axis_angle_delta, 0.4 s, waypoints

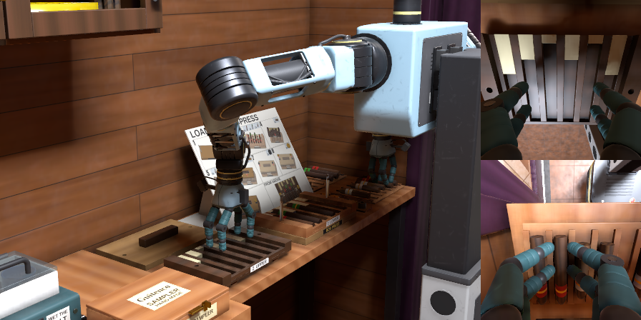R 301 -472 25, -7 1 -100, 1 100 1, 17, tips 19 -16 131, 19 16 130, -19 16 130, -19 -16 131. L 335 283 61, 0 0 -100, -1 -100 0, 86, tips 19 51 131, 19 -51 131, -19 -51 131, -19 52 131. Base. Camera -542 1417 617, 58 -78 -25, -80 -60 -1

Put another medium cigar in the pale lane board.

right position: -5.0 0.0 -0.5; rotation: -0.97 0.13 -0.23 0.1; gripper: 1.2; thumb: 0.0 0.3 -0.1; index: 0.0 -0.2 -0.1; middle: 0.0 -0.2 -0.1; ring: 0.0 0.3 -0.1
left position: -0.1 0.0 0.0; rotation: 0.08 -0.45 -0.89 0.5; thumb: 0.0 0.0 0.0; index: 0.0 -0.1 0.0; middle: 0.0 0.0 0.0; ring: 0.0 0.0 0.0
base: 0.0 0.0 0.0
